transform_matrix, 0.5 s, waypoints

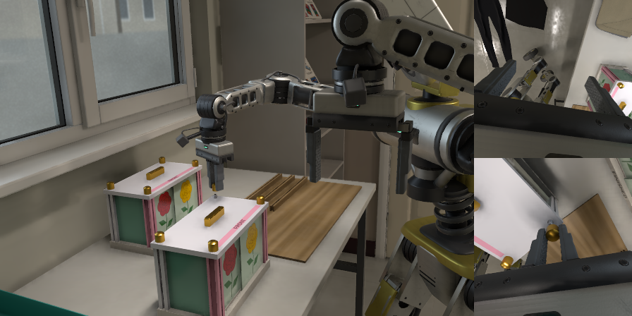R 464 -292 220, 0 0 -100, 37 -93 0, 20. L 380 301 413, 0 0 -100, 71 -71 0, 110. Base. Camera 686 859 626, -23 -93 -28, -97 25 -4
right matrix: 0.928 0.374 0.000 0.464 0.374 -0.928 -0.001 -0.292 0.000 0.001 -1.000 0.220; gripper: 0.020
left matrix: 0.706 0.709 -0.003 0.380 0.709 -0.706 0.002 0.301 -0.001 -0.003 -1.000 0.413; gripper: 0.110
base: 0.000 0.000 0.000

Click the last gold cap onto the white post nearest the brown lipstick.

right matrix: 0.928 0.373 0.002 0.467 0.373 -0.928 0.002 -0.286 0.003 -0.001 -1.000 0.216; gripper: 0.000
left matrix: 0.706 0.709 -0.003 0.380 0.709 -0.706 0.001 0.300 -0.001 -0.003 -1.000 0.413
